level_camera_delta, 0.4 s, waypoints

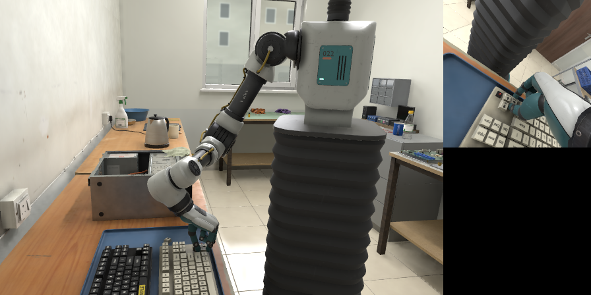R -36 493 835, 0 100 0, 99 0 16, 4, tips 17 34 125, 18 60 126, 7 45 62, -10 43 56, -22 42 51. Base. Camera 529, 1 24 97, 100 -3 0

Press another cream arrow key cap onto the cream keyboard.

R496482503500508500511t499491499i499509499m500499505r500500503l500498504 B500500500
